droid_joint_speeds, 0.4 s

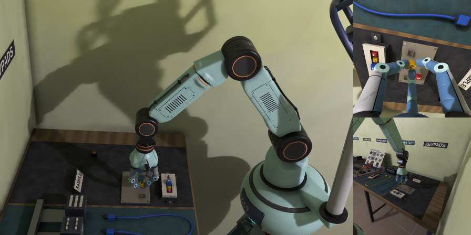R joints 17 25 107 4 40 19, 437 -142 914, 0 0 -100, 78 -63 0, 18, tips 0 -17 146, 16 9 147, -14 8 147. Torso joints 266. Base. Camera 841 827 1883, -39 -74 -55, -91 40 11

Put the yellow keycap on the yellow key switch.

[0.08, -0.27, 0.52, 0.06, -0.24, 1.61, 0.98, 0.000, 0.000, 0.000, 0.000, 0.000, 0.000, 0.000, 0.000, 0.000, 0.000, 0.000, 0.000, 0.000]
